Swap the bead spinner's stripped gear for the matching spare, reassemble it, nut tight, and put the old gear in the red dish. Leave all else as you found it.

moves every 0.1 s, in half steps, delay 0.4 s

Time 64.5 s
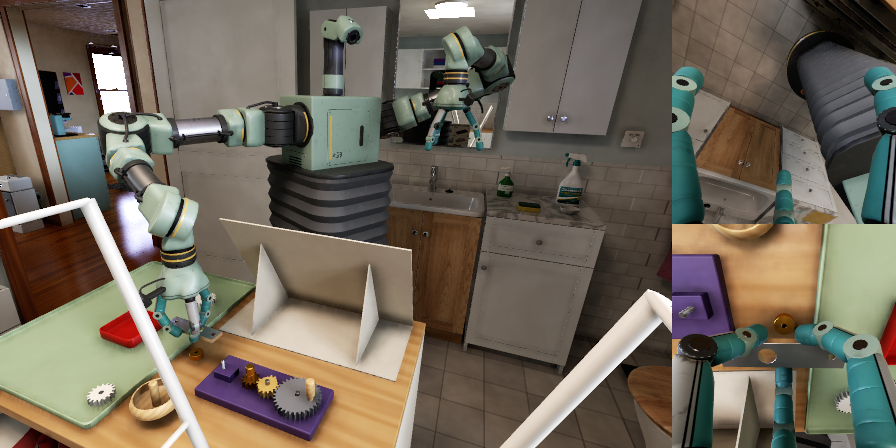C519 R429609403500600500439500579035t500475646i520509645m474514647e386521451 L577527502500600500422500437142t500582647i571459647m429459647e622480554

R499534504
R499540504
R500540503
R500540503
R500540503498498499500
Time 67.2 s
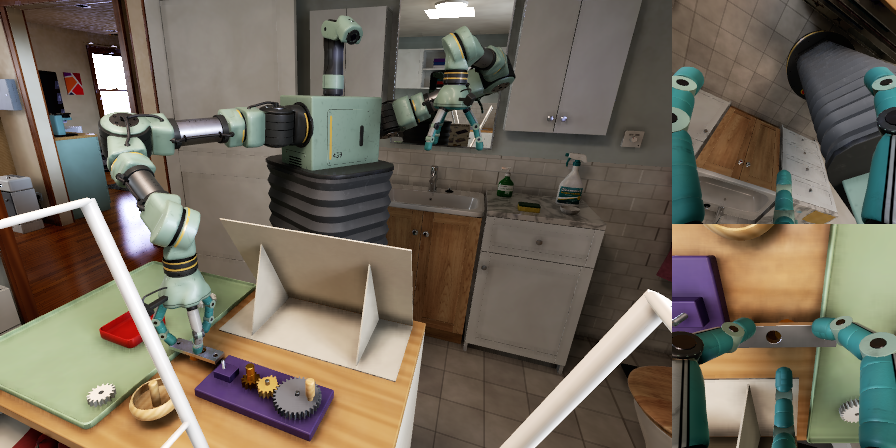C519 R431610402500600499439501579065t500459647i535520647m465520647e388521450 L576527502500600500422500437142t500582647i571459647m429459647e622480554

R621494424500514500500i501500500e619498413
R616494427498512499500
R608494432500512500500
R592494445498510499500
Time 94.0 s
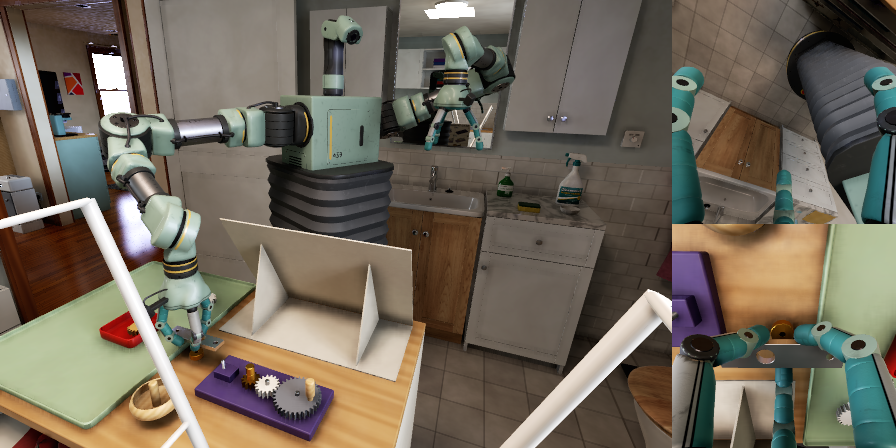C519 R429615404500600500437500578033t500477646i519508645m474515647e388521450 L576527502500600500422500437142t500582647i571459647m429459647e622480554

R513460495501500498500i495499498m510495496
R539458476
R571468454
R598482437
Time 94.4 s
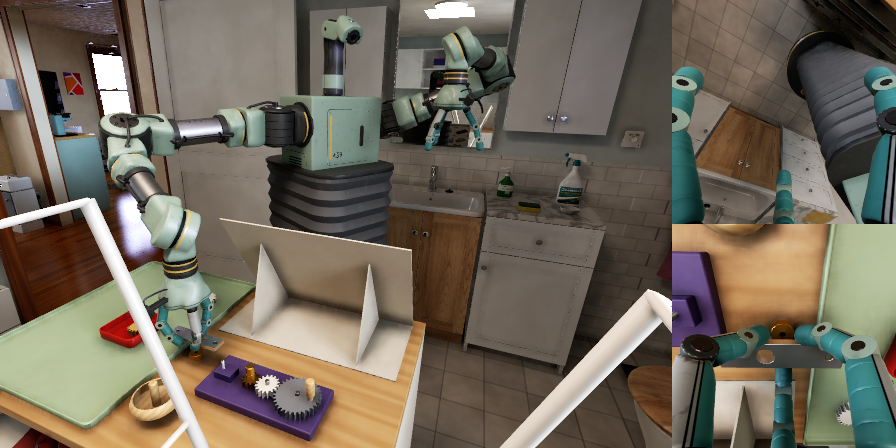C519 R429615404500600500437500578033t500477646i519509646m474514648e388521450 L576527502500600500422500437142t500582647i571459647m429459647e622480554

R613490425500502500500e600498406
R614494424e607494409
R609494427
R591494439497502500500
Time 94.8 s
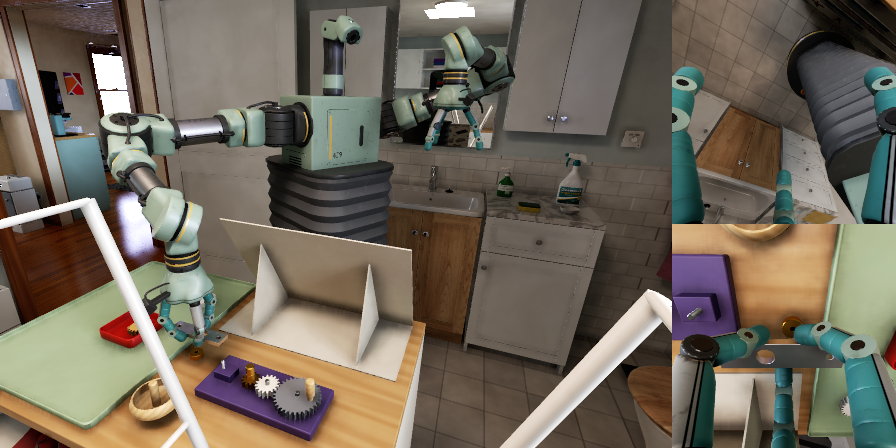C519 R435610399500600500437500578033t500477646i519508646m474515647e393521444 L576527502500600500422500437142t500582647i571459647m429459647e622480554

R568494455
R543494474
hold
Ri494501498m509494497
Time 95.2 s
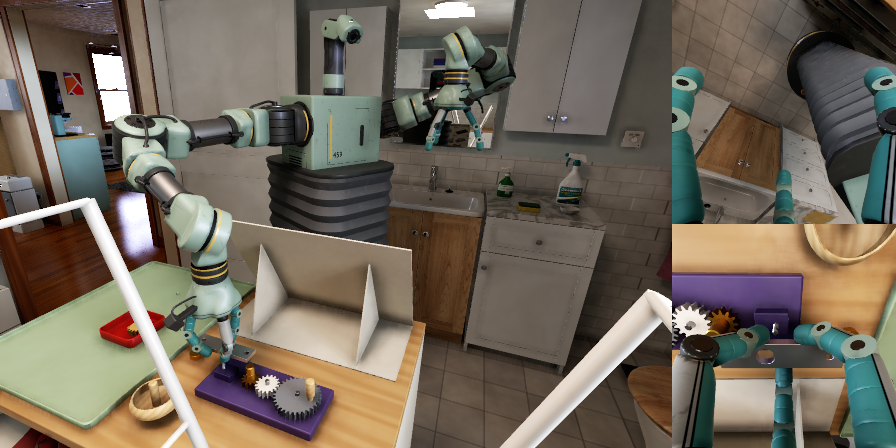C519 R452609387500600501438500578033t500477646i519508646m474515647e408521432 L577527501500600500422500437142t500582647i571459647m429459647e622480554

hold
hold
R502504504
R503512502
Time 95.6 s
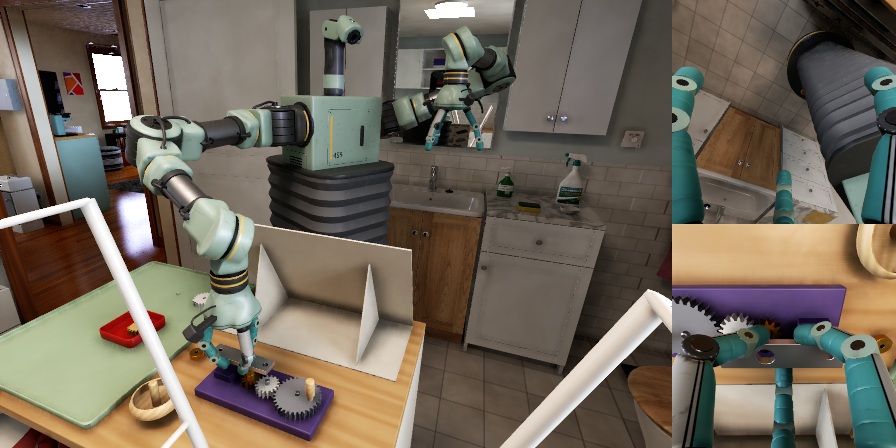C519 R459609382500600500439500579033t500477646i519508646m474515647e413521429 L576527502500600500422500437142t500582647i571459647m429459647e622480554

R502518504
R500522503
R500522503
R500524503
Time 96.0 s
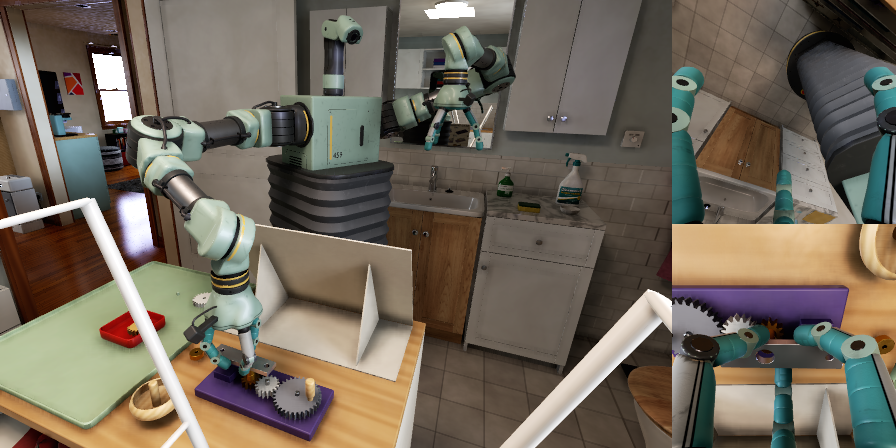C519 R459610382500600500439500579033t500477646i518508645m474514647e414521428 L576527502500600500422500437142t500582647i571459647m429459647e622480554

R500524503
R500522503500500500500i496501499m507495498
R500514503t500501500i499500500m502498500
Rt500499500i501500500m499500500
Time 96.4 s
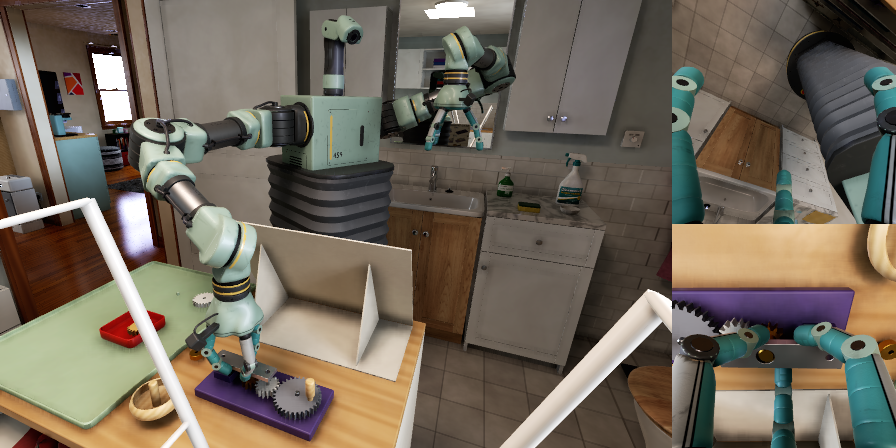C519 R459613382500600500439500579033t500477646i518508645m474514647e415523428 L576527502500600500422500437142t500582647i571459647m429459647e622480554

Rt500497500i502501500m498501499
Rt500496500i503502500m498501499
Rt500495500i504503500m497502500
Rt500490501i510508501m494504500
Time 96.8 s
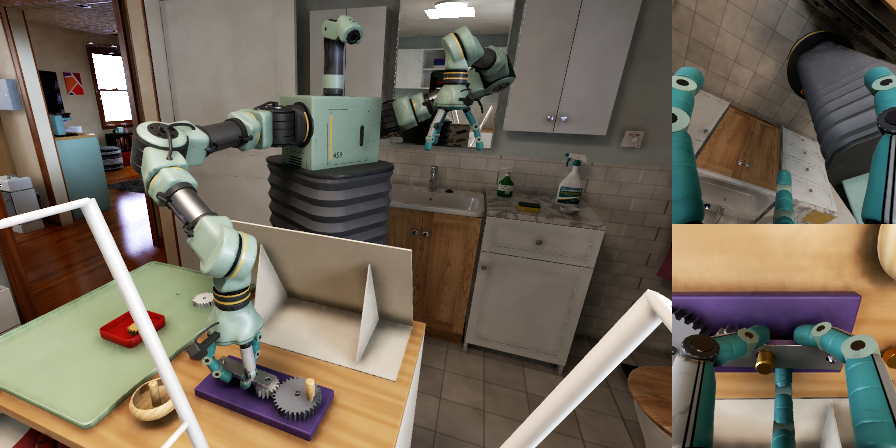C519 R459617382500600500439500579034t500476646i519508645m473515648e416524427 L576527502500600500422500437142t500582647i571459647m429459647e622480554

Ri510508501m497502500
Rt500494500
hold
Rm501500499
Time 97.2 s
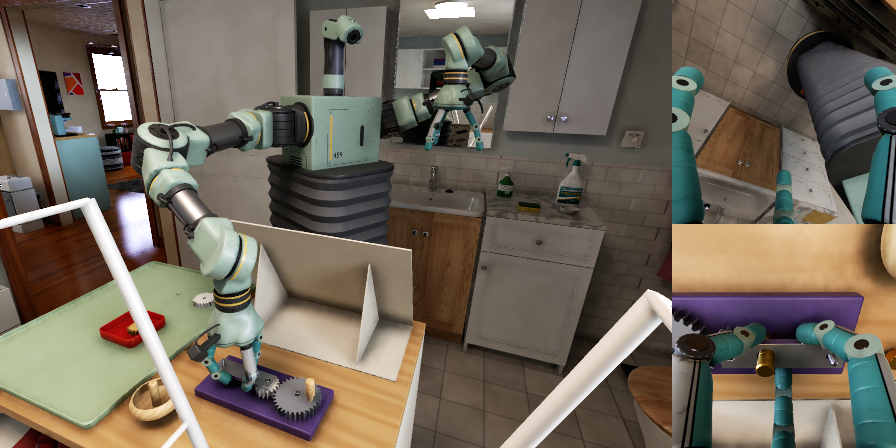C519 R459617382500600500439500579042t500471646i522510645m470517647e416524427 L576527502500600500422500437142t500582647i571459647m429459647e622480554

Ri501501500
hold
hold
R500480503
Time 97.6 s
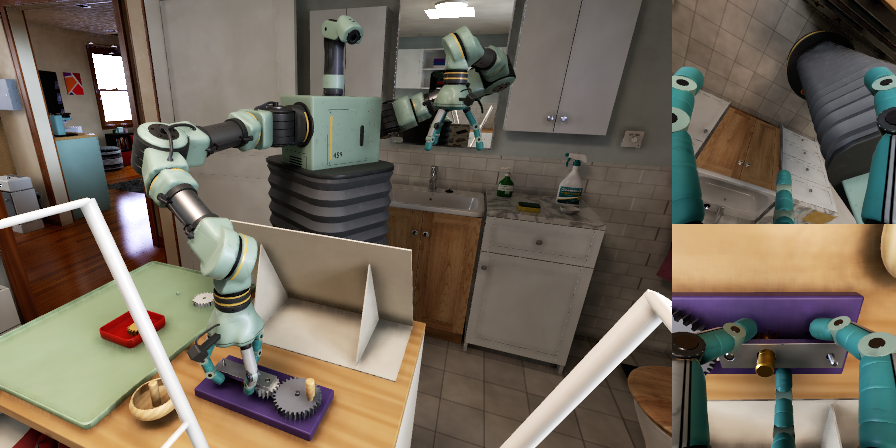C519 R459617382500600500439500579056t500464646i532518646m468518646e416524427 L576527502500600500422500437142t500582647i571459647m429459647e622480554

R500464503
R500448503
R497444505500494500500t500504500i497498500m503498500
R476448520500470500500i496498500m504498500
R453458540500440500500t500504500i496498500m504498500
R423470561500408500500t500504500i496498500m504498500
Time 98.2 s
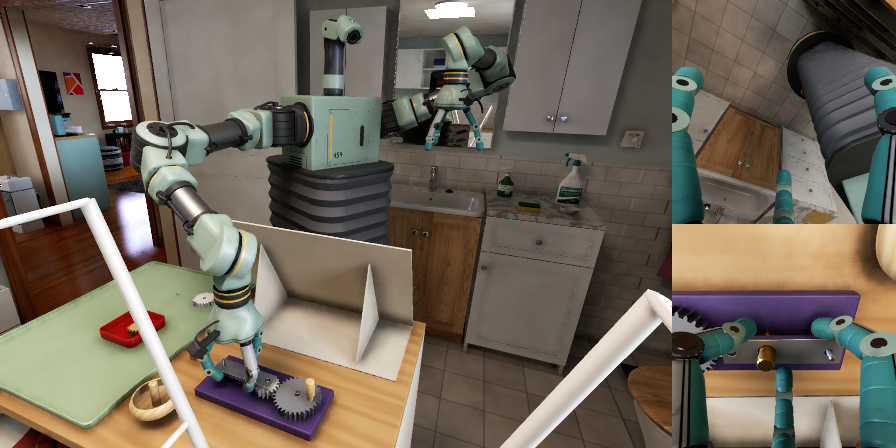C519 R459614382500600500439500579057t500464646i532518646m468518646e415523428 L576527502500600500422500437142t500582647i571459647m429459647e622480554

R403482576500384500500t500504500i496498500m504498500
R392492585500370500500t500504500i496498500m503498500
R389498589500364500500t500503499i496498499m504498499
R398516583499372502500t500501500i499499500m501499500
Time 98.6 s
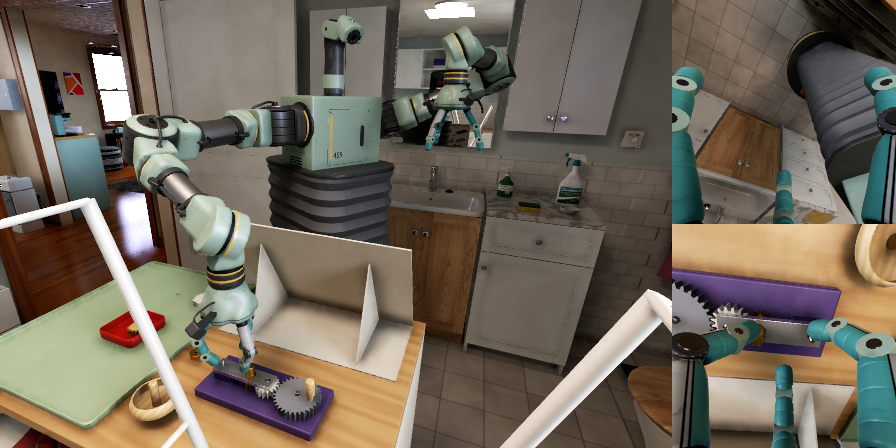C519 R454607386500600500422500562047t500469646i527516646m473516646e407520432 L577527502500600500422500437142t500582647i571459647m429459647e622480554

R413532573499388502500t500502499i497498499m503498499
R440548551500422503500t500498501i501501501m499500501
R468552529502456501500t500502499i496498499m503498499
R488540514t500504499i494497498m506497498
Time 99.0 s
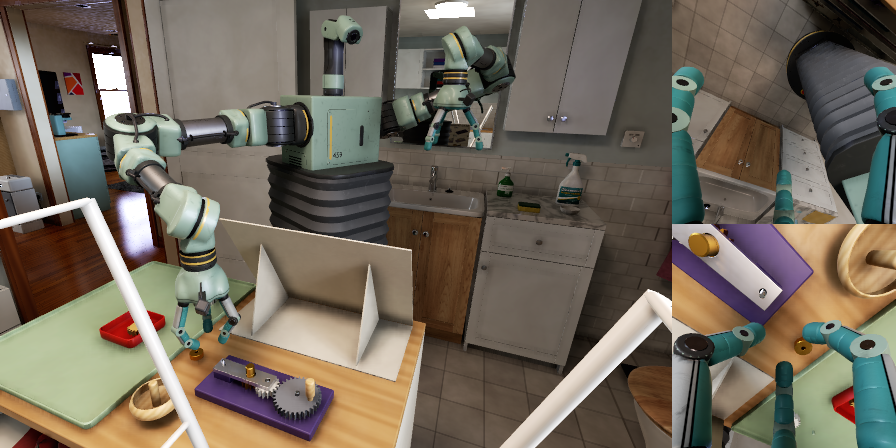C519 R438607399500600500400500499038t500473646i523513646m476514646e391521446 L576527502500600500422500437142t500582647i571459647m429459647e622480554

Rt500500501i501501501m499500501
hold
hold
Rt500499500i502501500
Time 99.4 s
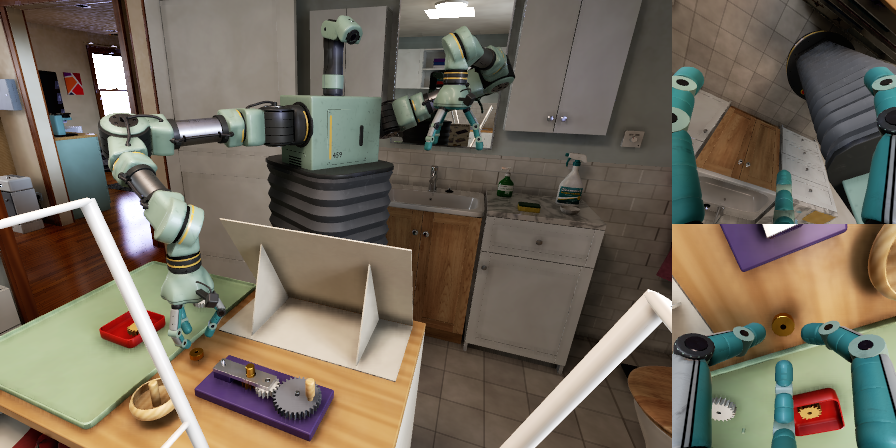C519 R430615405500600500406500466032t500475645i520512645m479512645e388522450 L576527502500600500422500437142t500582647i571459647m429459647e622480554

hold
R500500503
R500514503
R500530503
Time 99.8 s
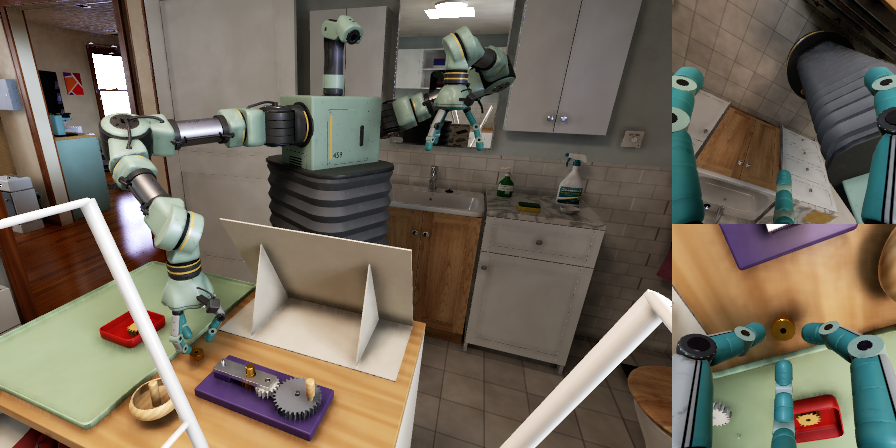C519 R430616405500600500406500465038t500473647i523514647m476513647e388522450 L576527502500600500422500437142t500582647i571459647m429459647e622480554

R502542504498500499500
R502546504
R500534503
R500518503
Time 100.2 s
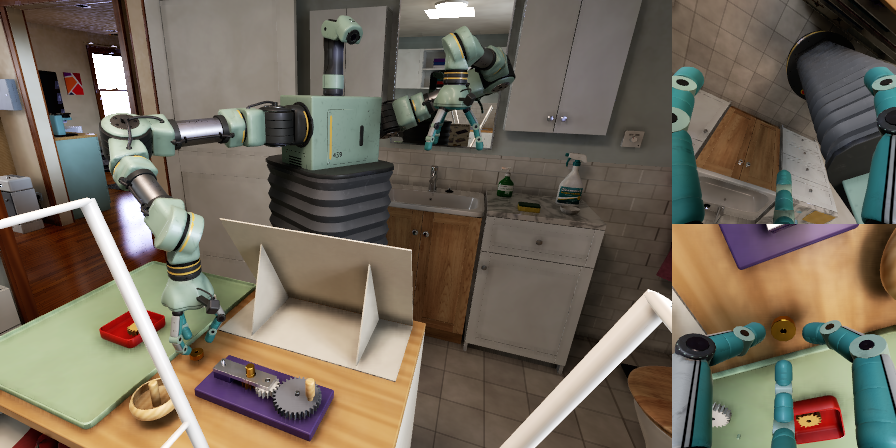C519 R430618405500600500406500465039t500473647i524514646m476513647e389522449 L576527502500600500422500437142t500582647i571459647m429459647e622480554

hold
Rt500504500i497498500m504498500
Rt500505500i496497500m505497500
Rt500505500m505497500
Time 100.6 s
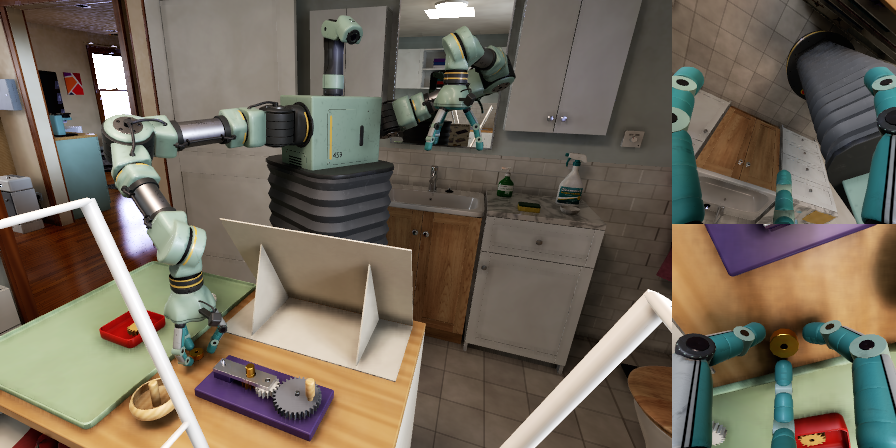C519 R430624405500600500406500465039t500473647i524514646m476513647e391523446 L576527502500600500422500437142t500582647i571459647m429459647e622480554

Rt500505500i496498500m505497500
Rt500505500i496498500m505497500
Rt500505500i496498500m506497499
Rt500500499i496497500m501500499
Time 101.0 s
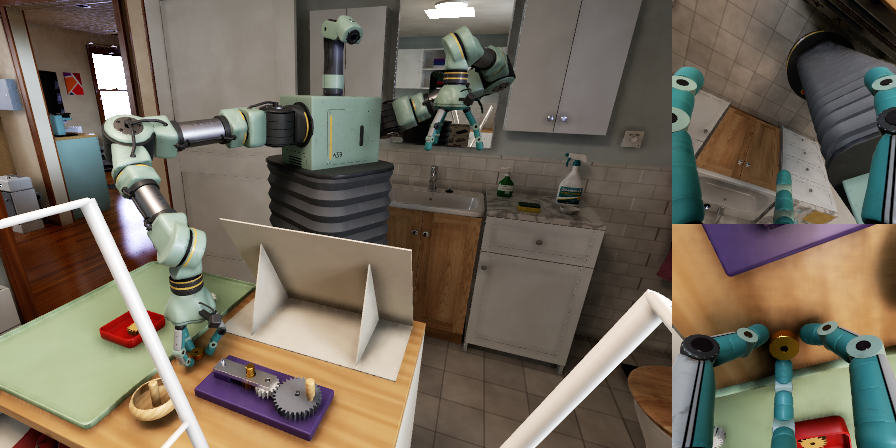C519 R430624405500600500406500465029t500478647i520511646m481511647e391523446 L576527502500600500422500437142t500582647i571459647m429459647e622480554

Rt500504498i495497498m506497497
Rt500508496i490494495m511493494
hold
R500494503i491495495
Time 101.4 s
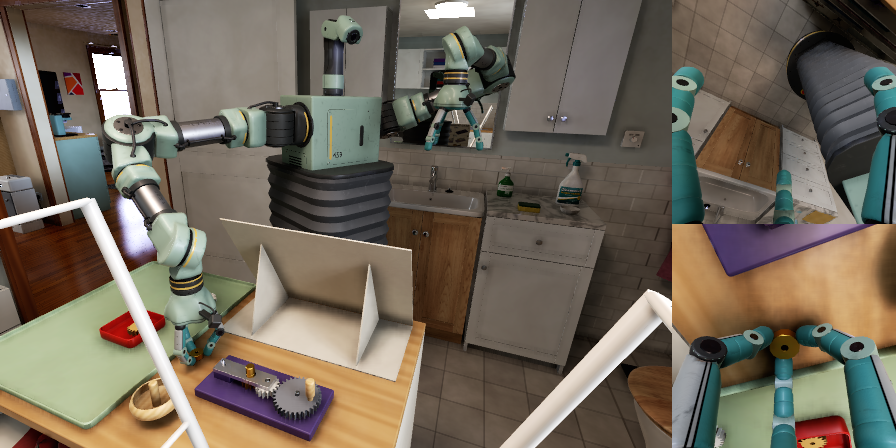C519 R430624405500600500406500465024t500480647i518510647m483510648e391523446 L576527502500600500422500437142t500582647i571459647m429459647e622480554

R500484503
R500470503
R499462504
R499460504
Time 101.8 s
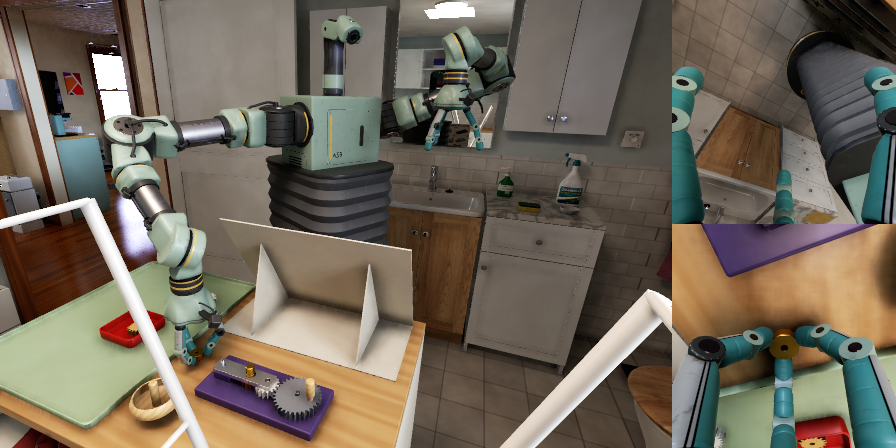C519 R430624405500600500406500465022t500481646i517510647m484509647e391523446 L576527502500600500422500437142t500582647i571459647m429459647e622480554

R499468504
R500480503
hold
hold
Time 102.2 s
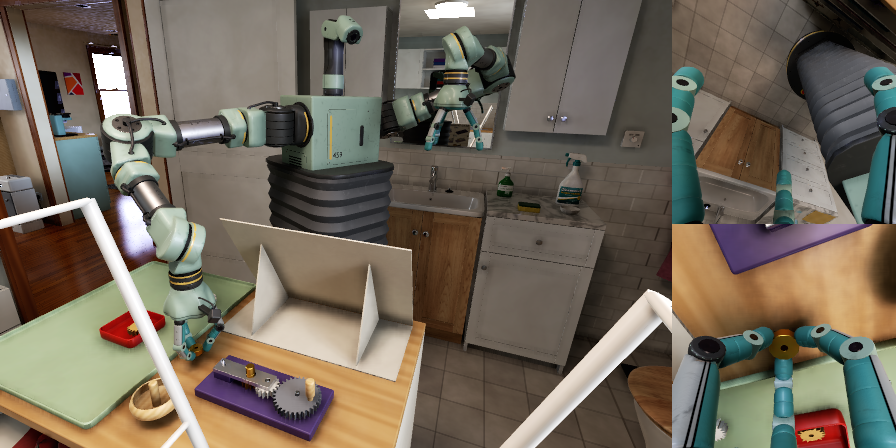C519 R430620405500600500406500465022t500481646i517510646m484509647e389522448 L576527502500600500422500437142t500582647i571459647m429459647e622480554

hold
R500478503
R503458500500494500500
R514444490500472500500
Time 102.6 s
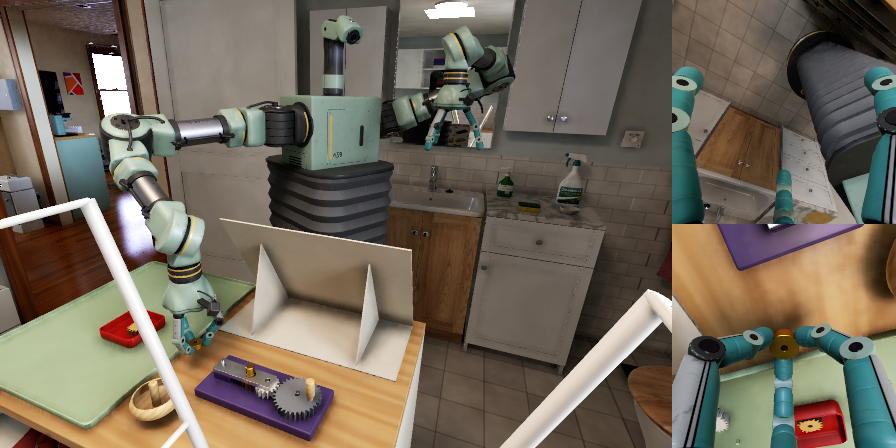C519 R430618405500600500406500465022t500481646i517510646m484509647e388522449 L576527502500600500422500437142t500582647i571459647m429459647e622480554

R529444479500444500500
R546458466500414500500
R558474455500392500500
R564488450500380500500
R565496448500376500500t500509496i489494494m512493494
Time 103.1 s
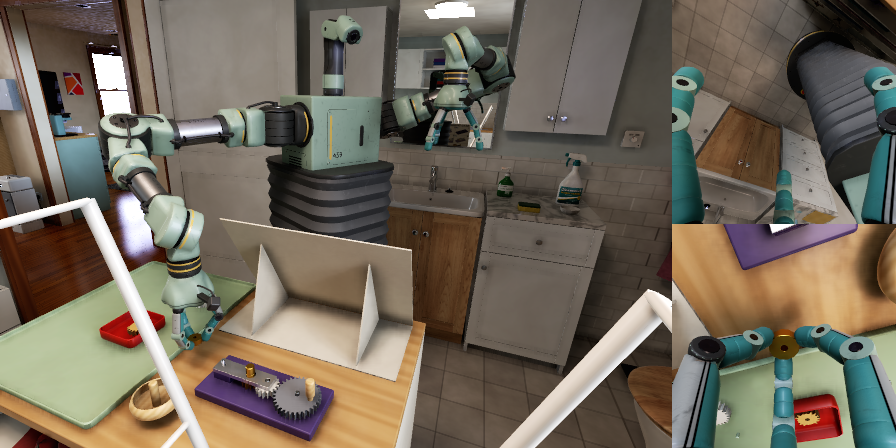C519 R431613404500600500409500459022t500481646i517510646m484509647e388521450 L576527502500600500422500437142t500582647i571459647m429459647e622480554

R563498451500378500500t500511496i488493494m513492494e567496439 Le498500496
R558498455499386502500i487493493m514491493
R550494464499404502500
R537494472497426500500t500511495
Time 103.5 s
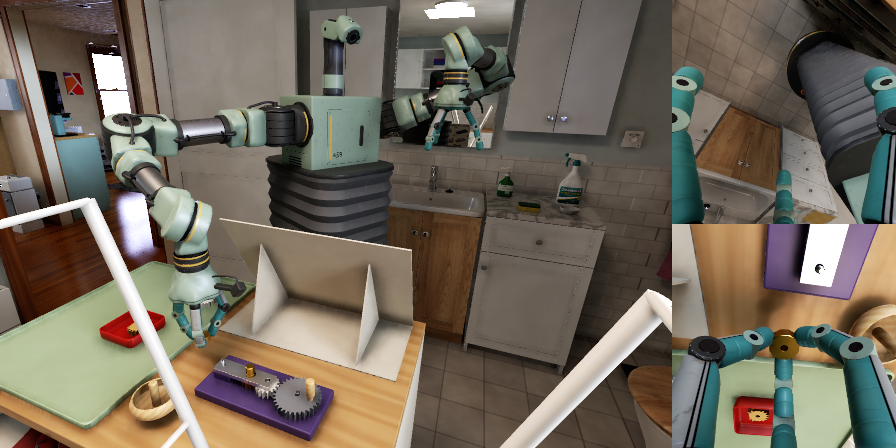C519 R439609397501600500443500418022t500481646i517510646m484509647e395522442 L576527502500600500422500437142t500582647i571459647m429459647e622480554

R523496484500454500500
Rt500508496i492495496m510494495
hold
Rt500507497
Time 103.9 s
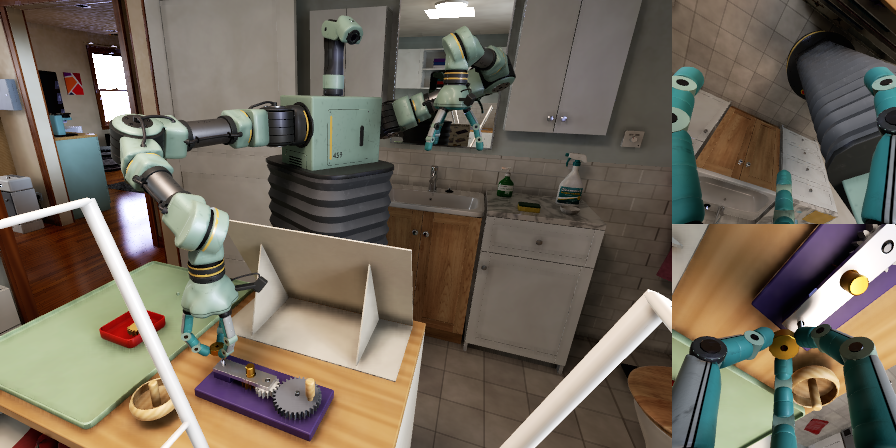C519 R448610390500600500498500400021t500481647i517510646m484508647e403521435 L576527502500600500422500437142t500582647i571459647m429459647e622480554

hold
hold
R500502503498506499500t500509496i490494495m511493494
R500508503497510500500i489494495
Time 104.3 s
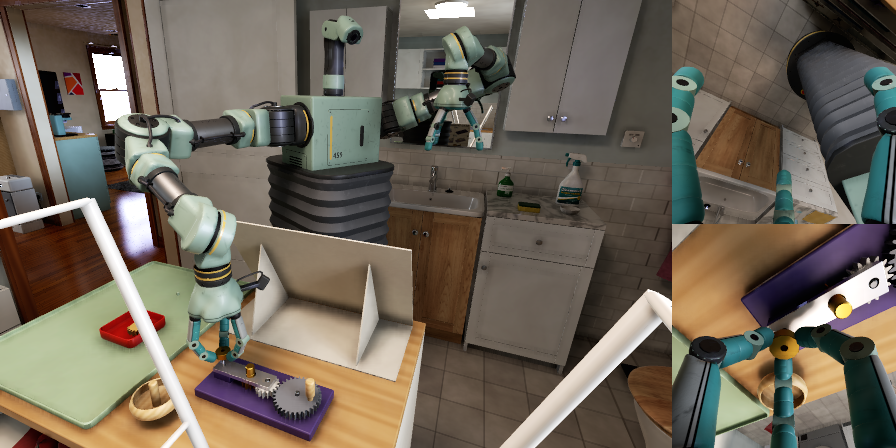C519 R450610388500600501513501401022t500481646i517510646m484509647e405521434 L576527502500600500422500437142t500582647i571459647m429459647e622480554

R499514504
R499516504497514500500
R499512504500552500500
R500508503500600500500t500510496i489493494m512492494
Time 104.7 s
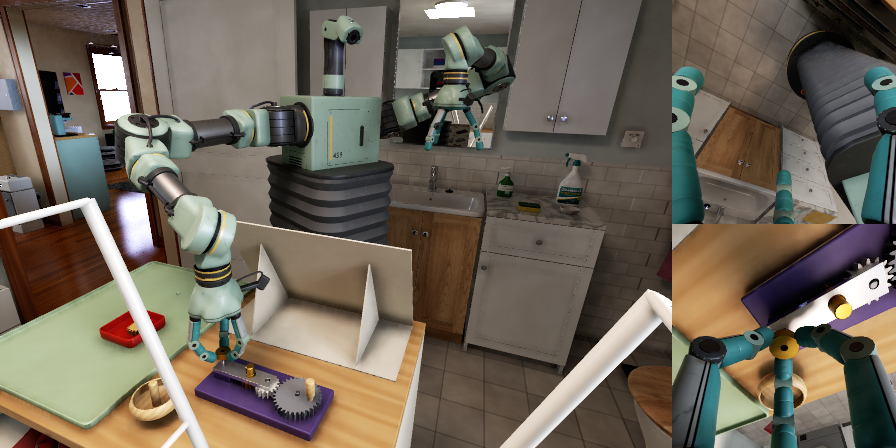C519 R450610388500600500512500401021t500481646i517510646m484509647e405521434 L576527502500600500422500437142t500582647i571459647m429459647e622480554

R502500501500638500500t500509496i490493495m512493494
R502498504500658500500i489493495m512492494
R502498504498666499500t500511495i487492493m514491492
R502498501498670499500t500512494i486491492m516490491
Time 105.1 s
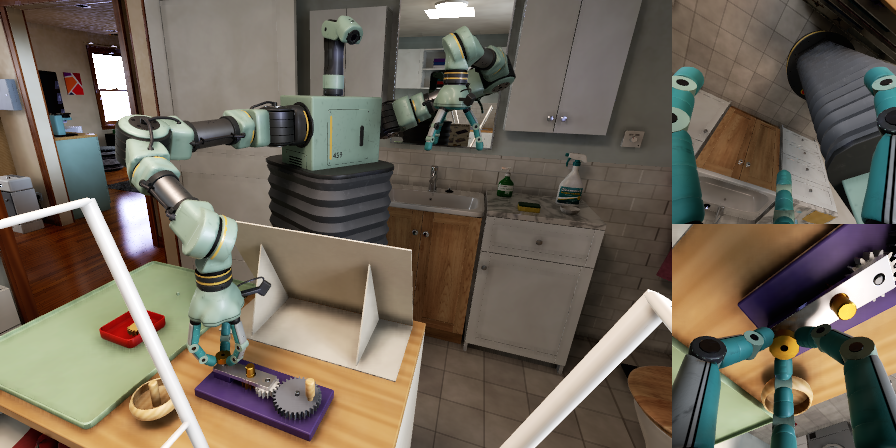C519 R450613389500600500497500400021t500481646i517510646m484509647e405522434 L576527502500600500422500437142t500582647i571459647m429459647e622480554

R502498501498672499500t500513494i485491492e506502495
R502498501500672500500
R502498501500672500500
R500498500500670500500
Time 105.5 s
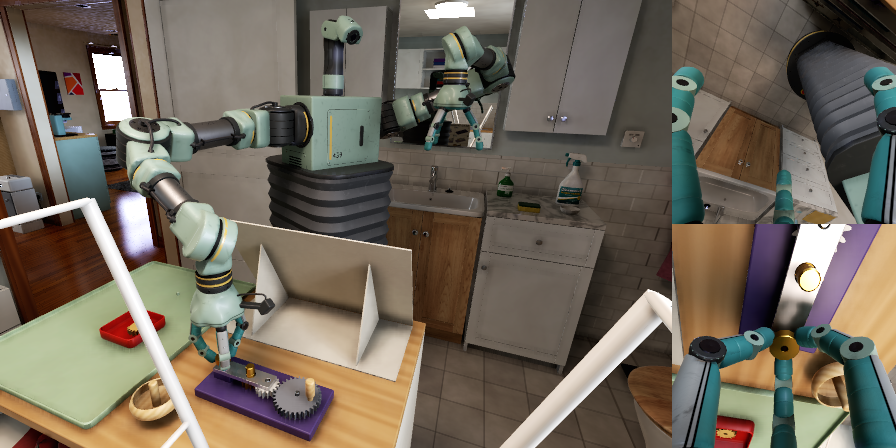C519 R450613389499600500426500433021t500482646i517510646m484509647e405523434 L576527502500600500422500437142t500582647i571459647m429459647e622480554

R500498500500670500500
R499498502500670500500
R499498502500672500500
R499498502500672500500
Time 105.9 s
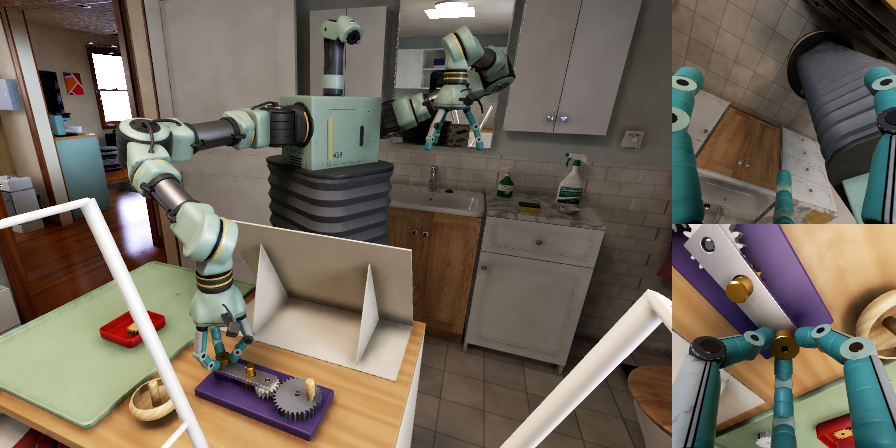C519 R450613389500600500401499517021t500482646i517510646m484509646e405523434 L576527502500600500422500437142t500582647i571459647m429459647e622480554

R499498502500672500500
R499498502500672500500e505502496
R498498503500672500500
R498498503500672500500
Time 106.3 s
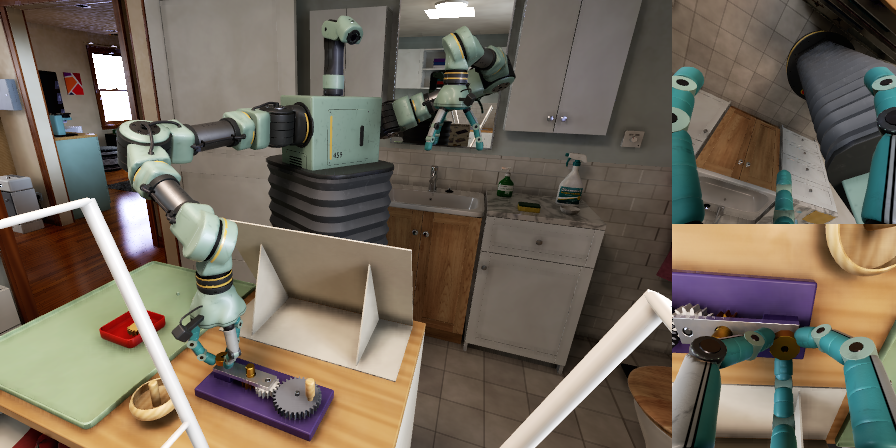C519 R450613389500600501451499587021t500482646i517510646m484509646e405524434 L576527502500600500422500437142t500582647i571459647m429459647e622480554

R499498504500670500500
R499498504502670501500
R499498504502670501500
R499498504500672500500
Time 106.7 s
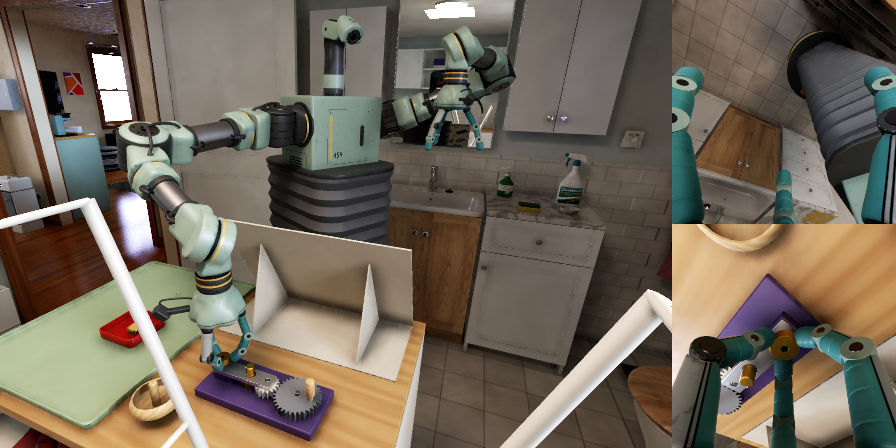C519 R450613388501600500549499587021t500482646i517510646m484509646e405525434 L576527502500600500422500437142t500582647i571459647m429459647e622480554

R499498504500672500500
R499498504500664500500e506502495
R501498506500622500500
hold
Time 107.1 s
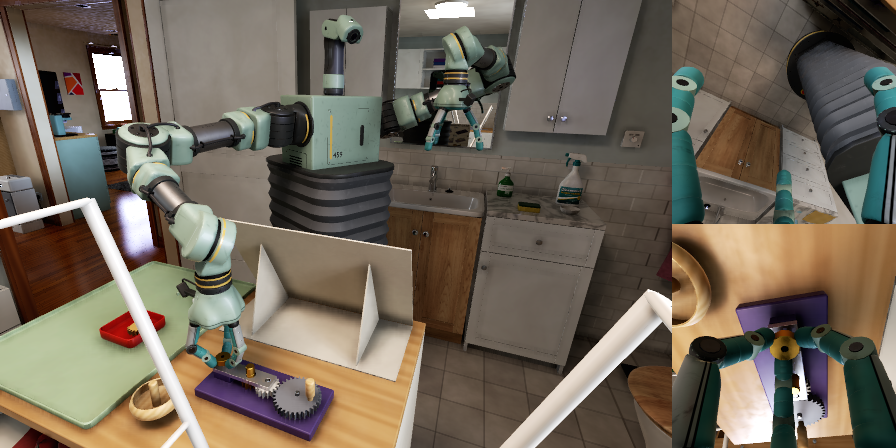C519 R450613388500600500596500528021t500482646i517510646m484509646e404526435 L576527502500600500422500437142t500582647i571459647m429459647e622480554

R502498504500532500500
hold
hold
hold
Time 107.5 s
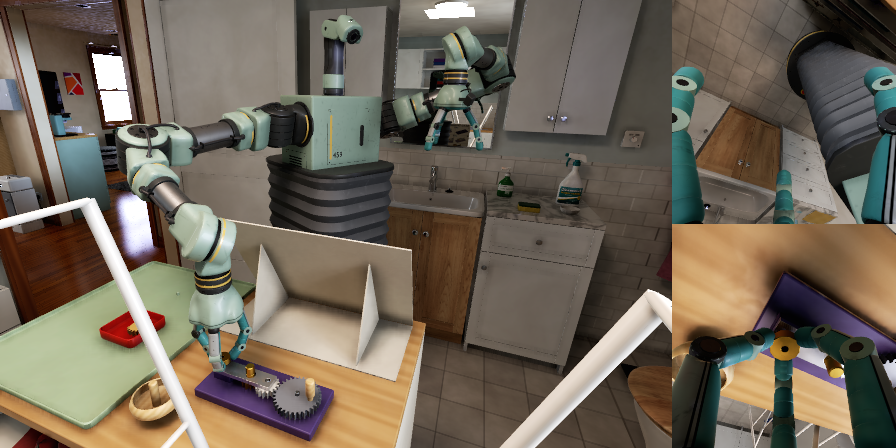C519 R450613388500600500587500451021t500482646i517510646m484509646e404525435 L576527502500600500422500437142t500582647i571459647m429459647e622480554

Rt500509496i489493494m513492494
Rt500503499i496497498m504497498
Rt500499500i501500500m499500500
Rt500498500i502501500m498501500
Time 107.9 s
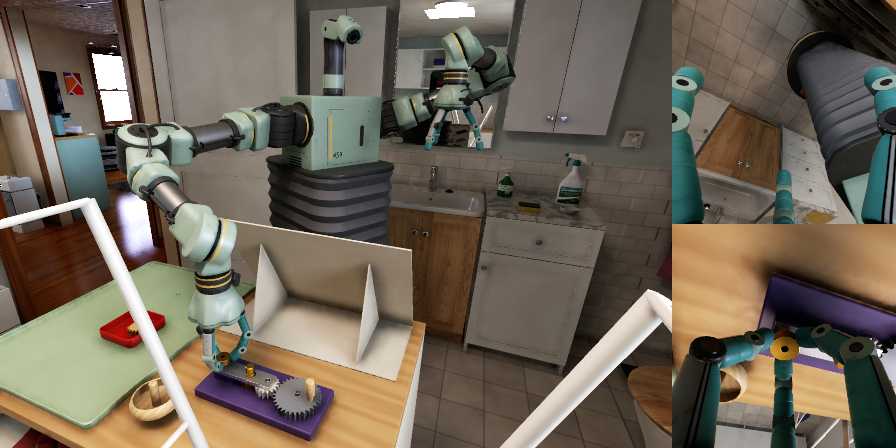C519 R450613388500600500582500443021t500482646i517510646m484509646e404525435 L576527502500600500422500437142t500582647i571459647m429459647e622480554

Rt500497500i503502500m498501500
Rt500496500i504502500m497502500
Rt500496500m495503499
Rt500497500m497503499
Rt500498500m498502500
hold
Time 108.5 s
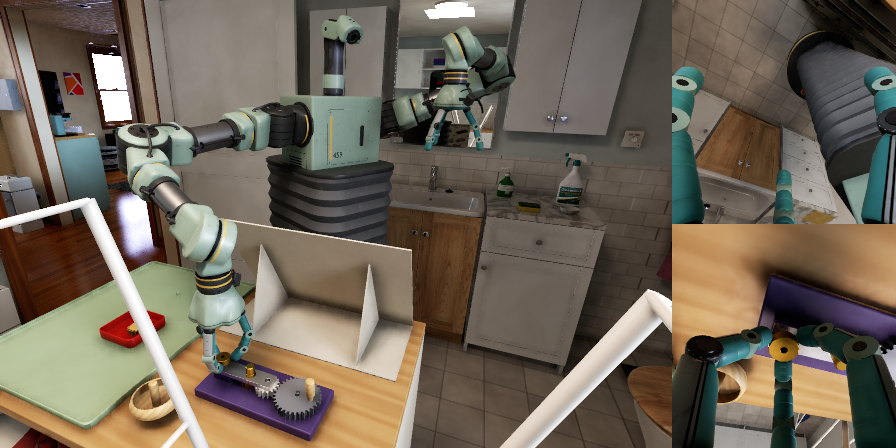C519 R450613388500600500583500444029t500478646i520512646m481510647e404526435 L576527502500600500422500437142t500582647i571459647m429459647e622480554

R500496503500492500500t500496500i503502500m497502500
R500494503500450500500
R500492503500402500500m498501500
R500490503500360500500
R499490504500340500500
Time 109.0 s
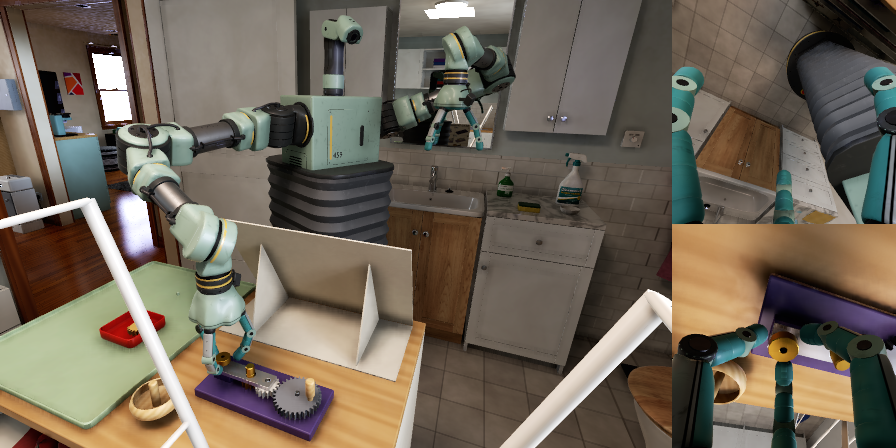C519 R450613388500600500583500444035t500474646i522512646m477513646e404526435 L576527502500600500422500437142t500582647i571459647m429459647e622480554

R499492504500332500500
R499494504500330500500
R500494503500330500500
R500494503500330500500e506492495
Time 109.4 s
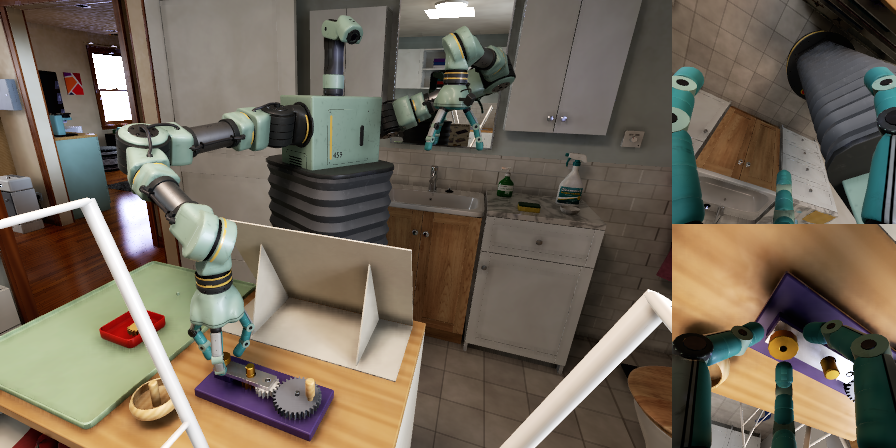C519 R450613388500600500599500489041t500471646i525514646m475514646e404525435 L576527502500600500422500437142t500582647i571459647m429459647e622480554

R500494503498330499500
R500496503498330499500
R500496503500328500500
R499496502500328500500
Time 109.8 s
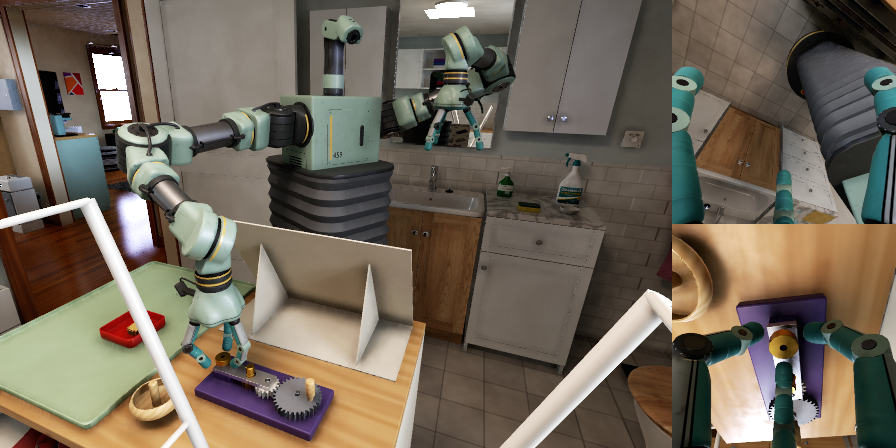C519 R450612389500600501571499570041t500471646i525514646m475514646e404525435 L576527502500600500422500437142t500582647i571459647m429459647e622480554

R500496503500328500500
R500496503500330500500
R500496503498330499500e507494493
R500496503498330499500
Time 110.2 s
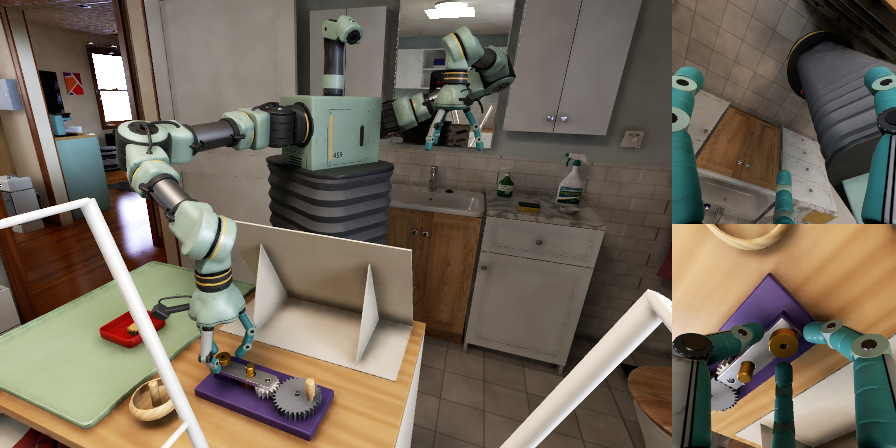C519 R450612389500600501478499598041t500471646i525514646m475514646e405524434 L576527502500600500422500437142t500582647i571459647m429459647e622480554

R500494503498328499500
R500496503500328500500
R499496504499330502500
R500496503499330502500t500503500i498499500m503499500
